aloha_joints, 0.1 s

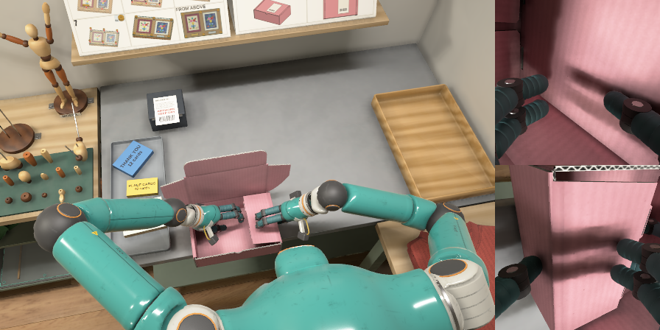R joints 44 39 -49 124 53 -70 -17, 356 7 861, 18 56 -80, -10 83 56, 58, tips 0 -37 145, 12 39 147, -12 35 147. L joints 90 64 -118 112 116 -9 -46, 394 116 815, 11 -61 -78, -14 77 -62, 44, tips 0 30 144, 12 -31 146, -12 -31 147. Torso joints 482. Base. Camera -94 170 1944, 51 -11 -85, -20 -98 1
[1.574, 1.112, -2.057, 1.960, 2.029, -0.163, -0.798, 0.35, 0.000, 0.030, 0.144, 0.012, -0.031, 0.146, -0.012, -0.031, 0.147, 0.763, 0.687, -0.864, 2.169, 0.921, -1.228, -0.292, 0.46, 0.000, -0.037, 0.145, 0.012, 0.039, 0.147, -0.012, 0.035, 0.147, 0.482, 0.000, 0.000, 0.000]

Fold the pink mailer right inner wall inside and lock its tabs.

[1.536, 1.111, -2.034, 1.944, 2.033, -0.171, -0.825, 0.58, 0.000, 0.059, 0.146, 0.012, -0.031, 0.146, -0.012, -0.032, 0.146, 0.828, 0.620, -0.942, 2.170, 0.812, -1.375, -0.193, 0.44, 0.000, -0.039, 0.146, 0.012, 0.035, 0.147, -0.012, 0.030, 0.147, 0.481, 0.000, 0.000, 0.000]
